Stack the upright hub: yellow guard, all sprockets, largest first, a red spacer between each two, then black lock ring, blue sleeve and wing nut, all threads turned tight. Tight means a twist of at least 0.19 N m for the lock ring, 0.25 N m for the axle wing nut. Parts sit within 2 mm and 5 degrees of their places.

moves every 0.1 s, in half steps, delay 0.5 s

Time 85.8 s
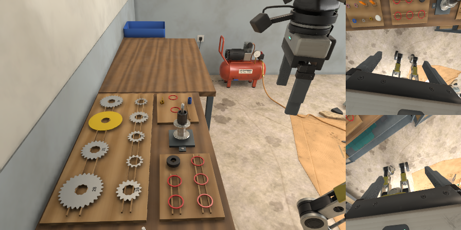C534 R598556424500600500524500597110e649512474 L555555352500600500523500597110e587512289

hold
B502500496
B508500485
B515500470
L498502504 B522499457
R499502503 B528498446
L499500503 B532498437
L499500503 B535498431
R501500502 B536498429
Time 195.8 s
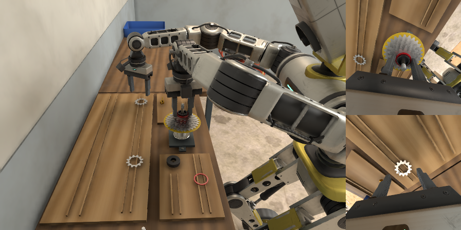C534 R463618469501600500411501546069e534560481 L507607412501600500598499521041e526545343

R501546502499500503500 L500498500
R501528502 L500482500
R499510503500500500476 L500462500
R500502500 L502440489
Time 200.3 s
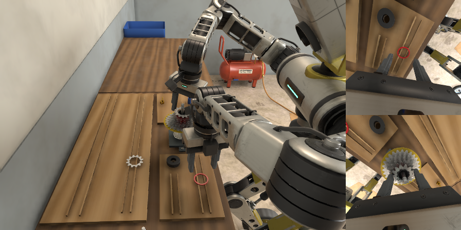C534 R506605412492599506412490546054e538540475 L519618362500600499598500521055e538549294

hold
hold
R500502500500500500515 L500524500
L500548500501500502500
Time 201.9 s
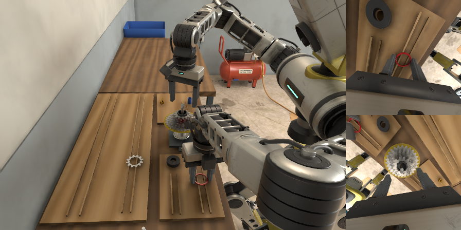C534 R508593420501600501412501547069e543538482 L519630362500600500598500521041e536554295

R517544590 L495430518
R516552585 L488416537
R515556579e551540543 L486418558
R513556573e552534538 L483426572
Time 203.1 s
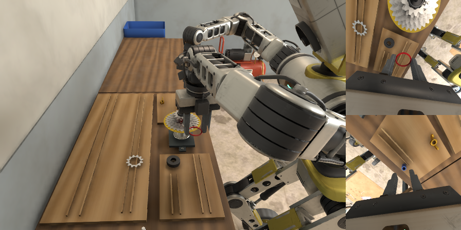C534 R517613470501600500411501546032e573558516 L513597386500600500598500521041e531538319

L491504530
hold
hold
hold
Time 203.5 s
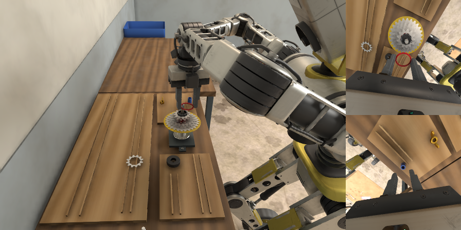C534 R517613471501600501411501546032e573558516 L508593408500600499598500521041e529538340

L500524500502500492500
L500546500502500484500
L496550498503500483500
L497540499504500485500
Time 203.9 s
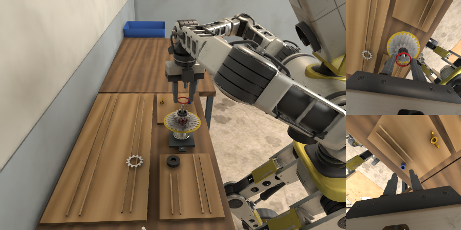C534 R518613471500600500411500546032e574558516 L507594412500600500598500521041e529539343

L497524499502500489500
L500512500500500493500
L504506502501500497500
L507502503
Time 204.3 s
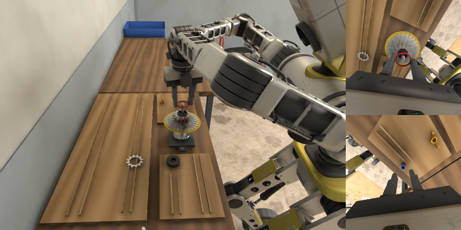C534 R517613471500600500411501546032e574558516 L507600412507600501597493521041e526545343

L506502501500500507500
L503502501497500514500e508480497
L502504499497500517500
L500504500496500515500
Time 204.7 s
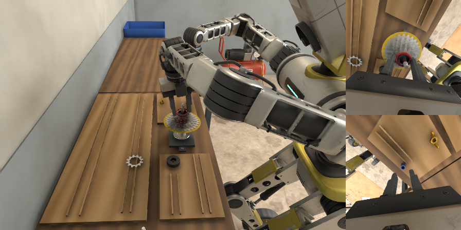C534 R518613471500600500411500546032e574558516 L506605412515599502597485521041e525549344

L500502500497500509500
hold
hold
L500500500502500499514
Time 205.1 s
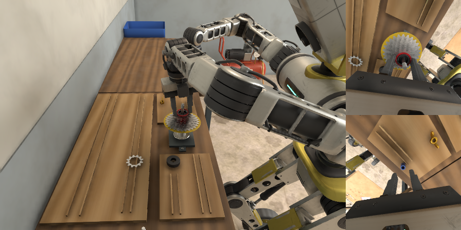C534 R517613471500600500411501546032e574558516 L507606412507600501597493521041e526546343

hold
hold
hold
L500496500
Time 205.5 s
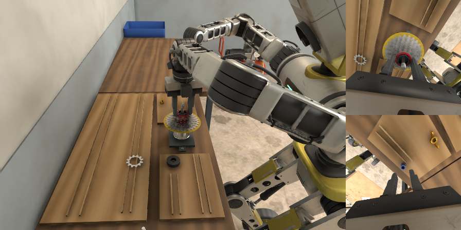C534 R517613471500600500411500546032e574558516 L507606412501600500598499521041e526545343

L499478498
L495458496498500501511
L482442483
L462440468e509478484
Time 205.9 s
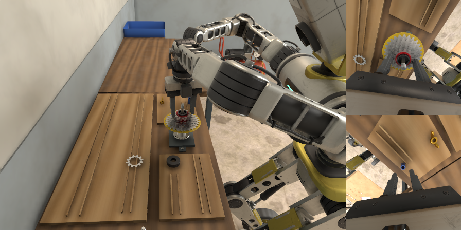C534 R518613471500600500411500546032e574558516 L507606412502600500598498521055e526545343

L439462449e502490474
L425492435e495510467
L419516429e490522468
L423530431
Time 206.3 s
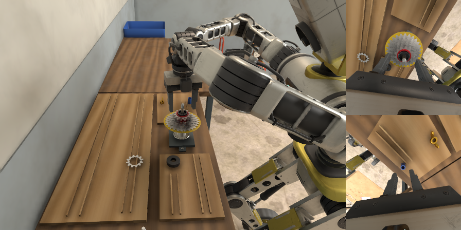C534 R518613471500600500411500546032e574558516 L505598411501600500598499521066e527542342

L430548439
L436566444
L443576451499500503500
L451576459e489542488
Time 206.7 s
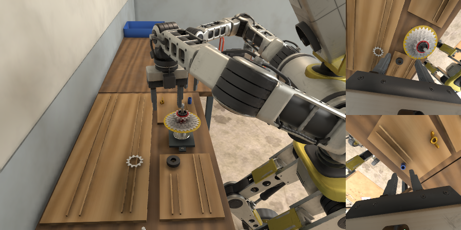C534 R518613471500600500411500546032e574558516 L487595395501600500598499521066e527543336

L463564467e492530496
L474544476
L487522487
hold
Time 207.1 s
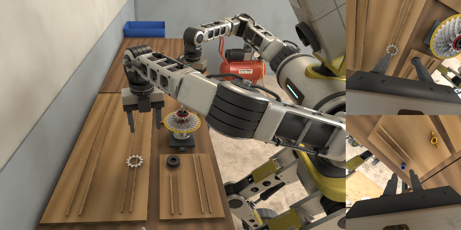C534 R517613471500600500411500546032e574558516 L475608385501600500598499521066e523552332

hold
hold
hold
hold
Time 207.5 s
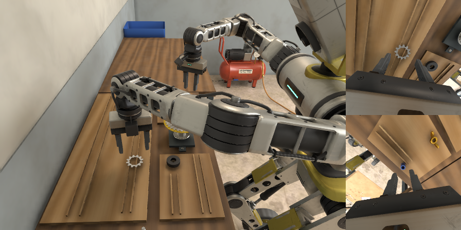C534 R517613471500600500411500546032e574558516 L469618379501600500598499521066e522558331

hold
L499524503
L499546503
L499554503
L501548502501498502500
L500528500
L500510500
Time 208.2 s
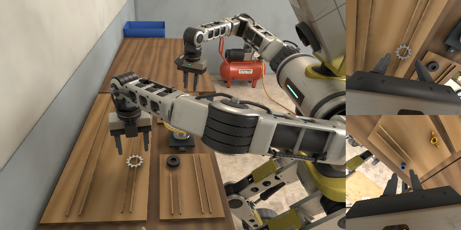C534 R518613471500600500411500546032e574558516 L469619379500600500598500521066e522559331

hold
L500500500
L500500500500500500475
hold
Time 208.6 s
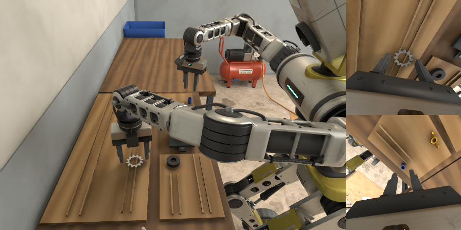C534 R518613471500600500411500546032e574558516 L469630380500600500598500522066e521564331

L500500500
hold
L500496500
L500476500
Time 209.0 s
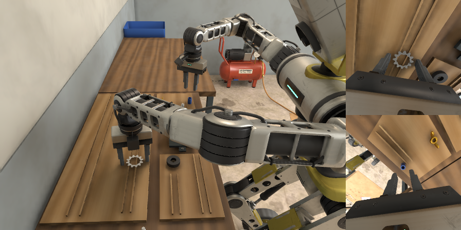C534 R518613471500600500411500546032e574558516 L469630380500600500598500522060e521564331

L504452502
L515430512e507458500
L527416523e509448503
L542416537e512450507
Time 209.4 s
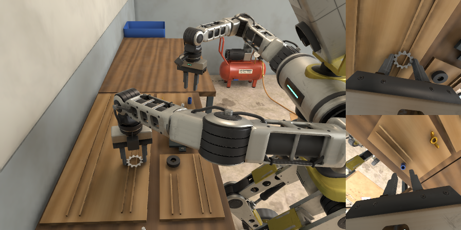C534 R517613471500600500411500546032e574558516 L469630380500600500598500522050e521564331

L553424546e512454511
L558430550e513456515
L559432552e513458520
L565442558e513464523
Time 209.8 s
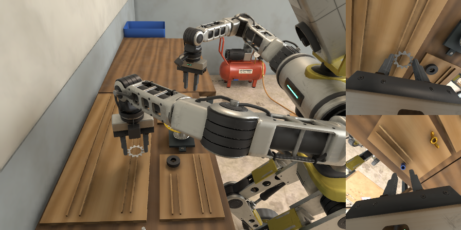C534 R517613471500600500411501546032e574558516 L472615382499600500598501522050e523555330

L570456561e513468527
L574478564e511476531
L574496564e510486532
L559504552e507490529
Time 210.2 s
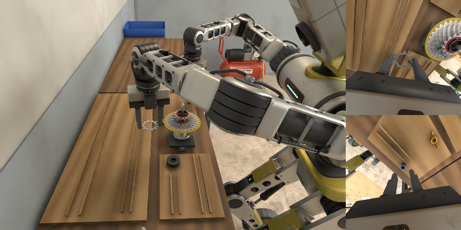C534 R518613471500600500411500546032e574558516 L486598395499600500597501522050e526545334

L542504537
L523502520
hold
hold
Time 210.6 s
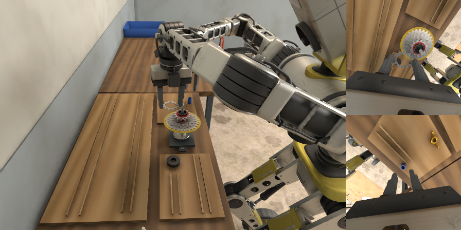C534 R518613471500600500411501546032e574558516 L502594409499600500598501522050e528540340

hold
hold
L500522500503500493500
L500544500503500486500
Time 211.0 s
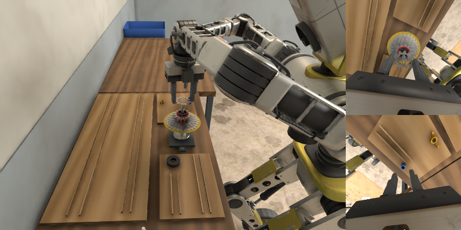C534 R517613471500600500411500546032e574558516 L507594412500600500598500522050e529539344

L497550499502500484500
L497542499503500486500
L497526499502500489500
L500512500502500492500
L506504501
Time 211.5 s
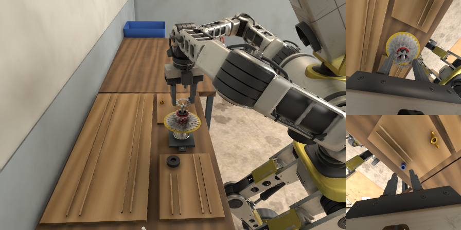C534 R518613471500600500411500546032e574558516 L507599412505600501597495522050e527543343

L507502500
L504502499498500508500
L503504501497500514500
L500504500497500517500e508478502
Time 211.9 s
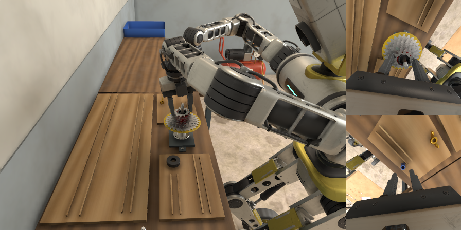C534 R517613471500600500411500546032e574558516 L506605412514599503597486522050e525548343

L499504498496500515500
L499502498497500509500
hold
L500500500
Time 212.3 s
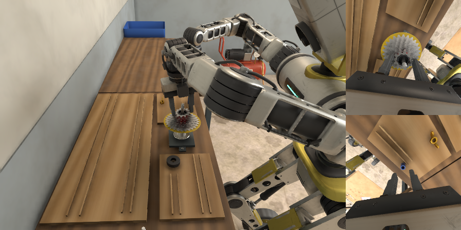C534 R517613471500600500411501546032e574558516 L507606412506600502597493522050e525547343

hold
L500500500500500500515
hold
hold
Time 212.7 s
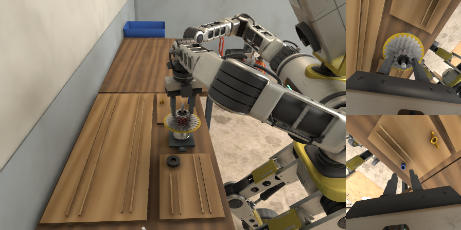C534 R518613471500600500411500546032e574558516 L507606412501600500598499522050e526544343

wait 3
L500496500
L500478500
L499458498
L499446491500494500500
L496444483500486500500
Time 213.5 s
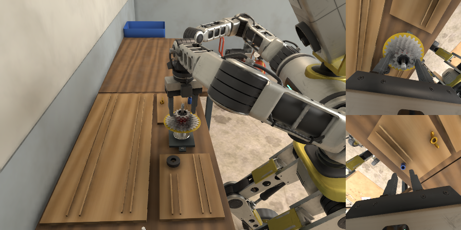C534 R518613471500600500411500546032e574558516 L507606412501600500598499522065e526544343

L494462477500476500500
L494484473500468500500e508480480
L494496470500464500500
L493498468500462500500
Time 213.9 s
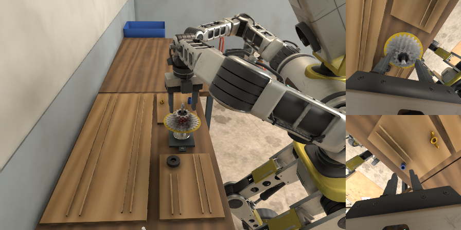C534 R518613471500600500411500546032e574558516 L507600412501600500597499523065e528541343

L492500467499464498500
L492500467500464500500
L492500467500464500500
L492500467500464500500
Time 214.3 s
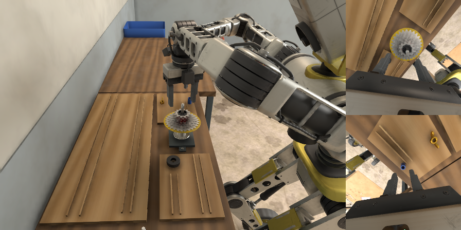C534 R518613471500600500411500546032e574558516 L505593406500600500589500545065e529537338

L493502468500464500500e509488477
L494504470500464500500
L495506472498464501500
L494508473499464498500
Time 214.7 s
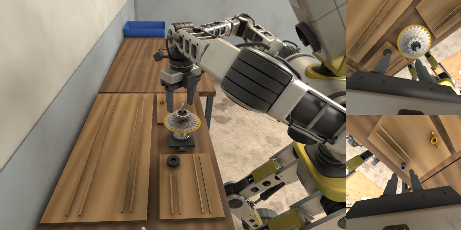C534 R518613471500600500411501546032e574558516 L504593399500600500575500566065e530536331

L493510476499464498500
L495514474500464500492
L494526470500464500500e505498479
L492540467500464500500
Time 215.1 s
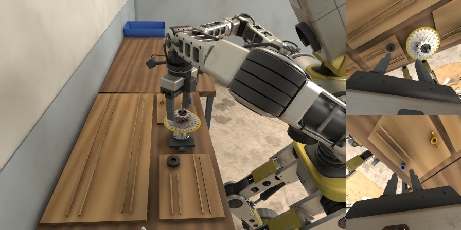C534 R518613471500600500411500546032e574558516 L502594392500600500554500584065e532534326

L493562468500464500500
L494580473500466500500
L497572481500474500500
L497552488500482500500e493512497
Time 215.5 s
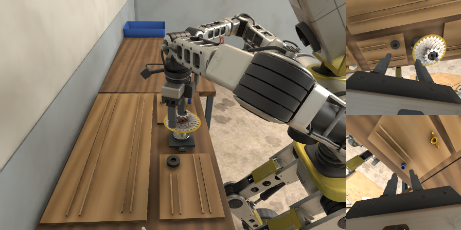C534 R518613471500600500411501546032e574558516 L501596386500600500528500596057e533534321

L498528494
hold
hold
hold
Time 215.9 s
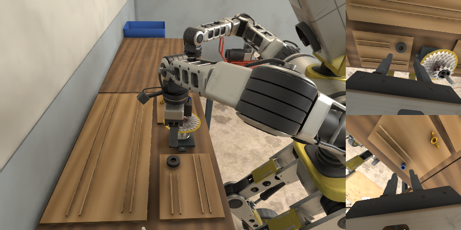C534 R517613471500600500411500546032e574558516 L500611380501600500502500600057e531539317

hold
hold
hold
hold
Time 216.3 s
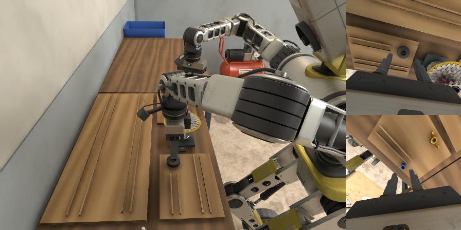C534 R518613471500600500411501546032e574558516 L499616379501600500496500600057e531539318

L500526500498498501500
L500552500
L500560500
L500552500
L500530500501500502500
L500510500
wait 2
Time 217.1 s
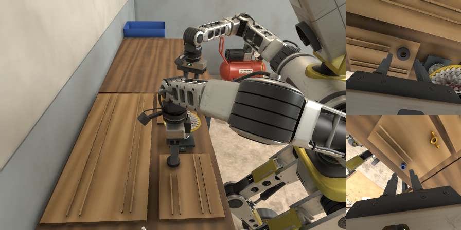C534 R517613471500600500411500546032e574558516 L499624379500600499495501600057e529543319

L500500500500500500474
hold
hold
hold
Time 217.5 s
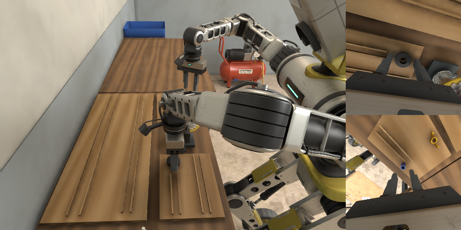C534 R518613471500600500411500546032e574558516 L499629379500600500495500600057e528545319

L498496501
L500480500
L500460500e511478498
L502438506e514468500
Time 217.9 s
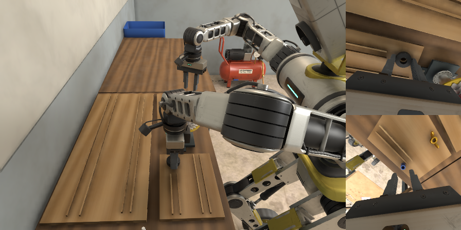C534 R518613471500600500411500546032e574558516 L499629379500600500495500600041e528545319

L503422515e517466503
L506414523500496500500e516464513
L507412532e514464522
L508414538499496498500e513466530
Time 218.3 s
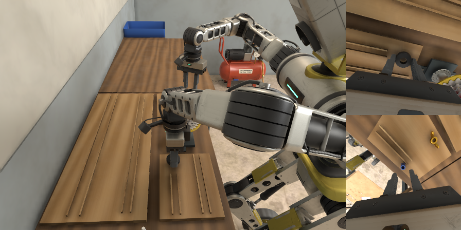C534 R518613471500600500411501546032e574558516 L499623379499600500495500600041e529543319

L510420544499494498500e513470537
L513436559500492500500e509474549
L516454574500490500500e503482563
L517478583500490500500e502492571
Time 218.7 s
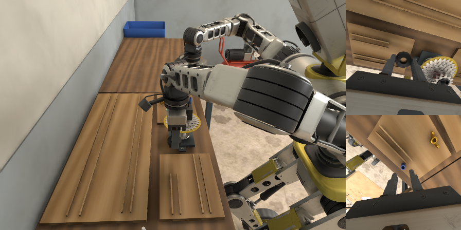C534 R517613471500600500411500546032e574558516 L500606384499600500494500600041e532535321

L517498583500488500500e502500571
L514506568501490502500e500504558
L512506547503494501500e502504539
L506502523e502502521
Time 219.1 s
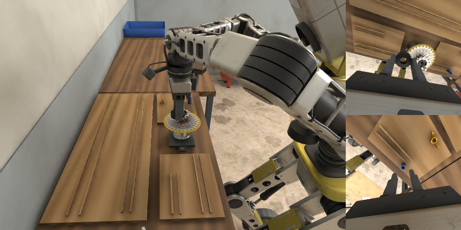C534 R518613471500600500411500546032e574558516 L504591399500600499487501599041e534529332

L500500507500498500500e499502506
L500500500e498500501
hold
hold
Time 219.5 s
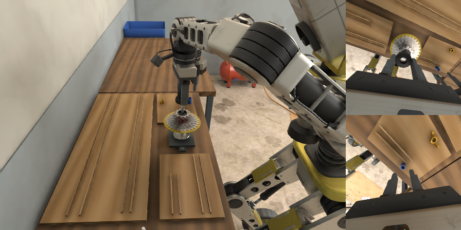C534 R518613471500600500411500546032e574558516 L507592411500600500481500598041e535530345

hold
hold
hold
L500520500
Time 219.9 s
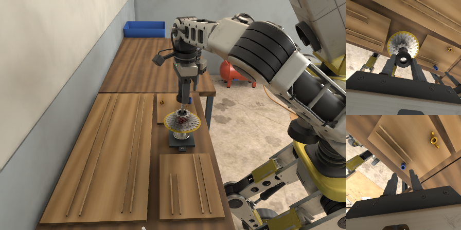C534 R518613471500600500411500546032e574558516 L507592412500600500480500598041e535530346

L500540500
L500544500
L500538500501500502500
L501526497
L499514498
L500510500
L501508502
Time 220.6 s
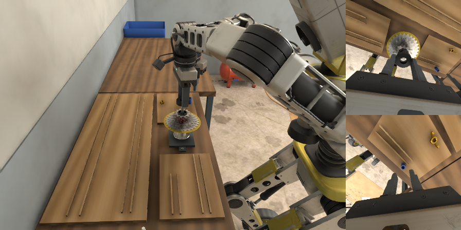C534 R517613471500600500411501546032e574558516 L507599412500600500480500598041e533532346

L500508500
hold
L499502498
hold
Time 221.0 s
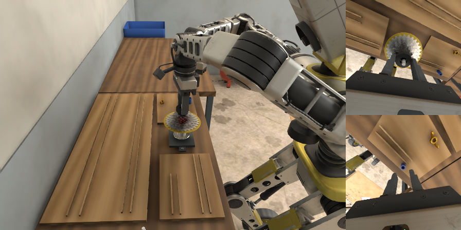C534 R518613471500600500411500546032e574558516 L507603412499600500480500598041e532534346

hold
L499504498498544501500e497506499
L499504498498586501500
L499504498497600499500e488522493
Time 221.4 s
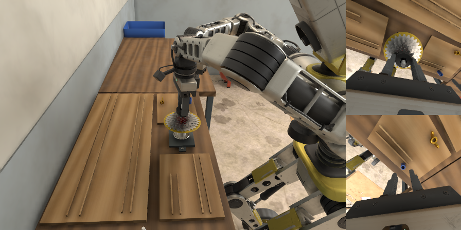C534 R518613471500600500411500546032e574558516 L507604412499600500480500598041e532534346

L499502498497602499500
L499502498497604499500e487522494
L499502498497602499500
L500502500498602501500e492516498
L500502500498602501500
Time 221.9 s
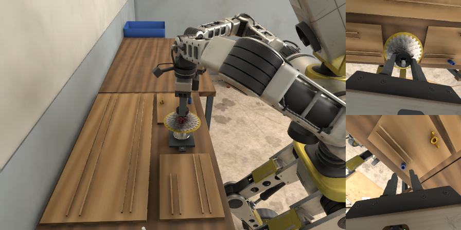C534 R518613471500600500411500546032e574558516 L507604412499600500530500595041e530537345

L500502500498602501500
L500502500498602501500e492518498
L500502500498602501500
L500502500498602501500e494516499
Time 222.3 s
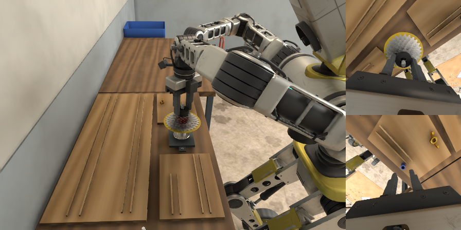C534 R518613471500600500411500546032e574558516 L507604412500600500589500546041e528541343

L500502500498602501500
L500502500498600501500e494514499
L500502500500600500500
L502502499499602498500
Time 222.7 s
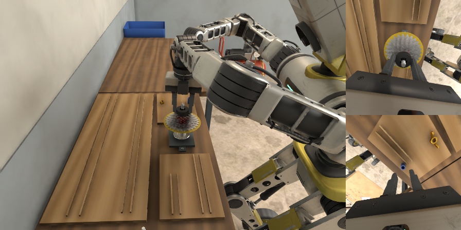C534 R517613471500600500411500546032e574558516 L507604412499600500592500461041e526546342

L502502499497602499500e497512499
L502502499497602499500
L502502499497602499500
L502502499497600499500e497510499
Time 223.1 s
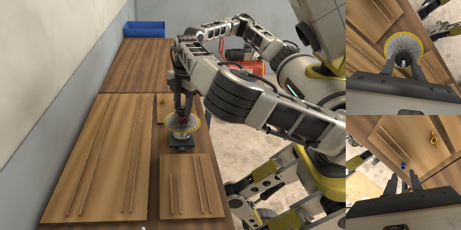C534 R518613471500600500411500546032e574558516 L506604412499600500539500408041e524549342

L502502499497600499500
L502502499497594499500
L501502497497558499500
L501502497498520501500
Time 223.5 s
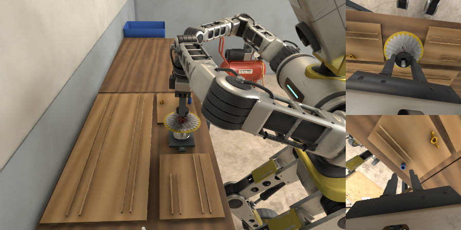C534 R517613471500600500411501546032e574558516 L506604412499600500463500407041e523553342

L501502497498504501500
hold
L500500500500500500500
hold
